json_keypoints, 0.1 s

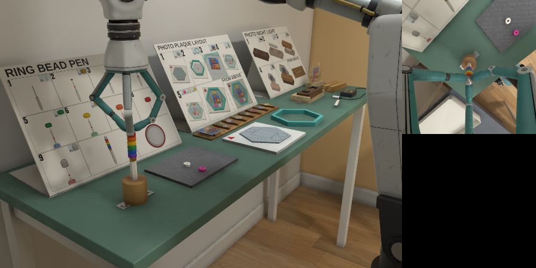R 481 235 133, 0 0 -100, -91 -42 0, 11, tips 0 -11 167, 10 6 167, -11 6 167. Camera -145 643 410, 68 -65 -34, -70 -72 0
{"arm": {"points": [481.0, 234.4, 252.8, 494.4, 241.1, 132.7, 466.7, 228.3, 132.8], "thumb": [0.0, -11.1, 166.5], "index": [9.7, 5.5, 167.0], "middle": [-10.9, 6.4, 167.0]}}

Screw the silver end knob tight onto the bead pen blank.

{"arm": {"points": [480.8, 234.3, 252.9, 490.3, 232.7, 132.9, 470.8, 237.1, 133.0], "thumb": [0.0, -4.9, 163.0], "index": [-0.1, 1.4, 162.0], "middle": [-1.5, 0.6, 161.9]}}
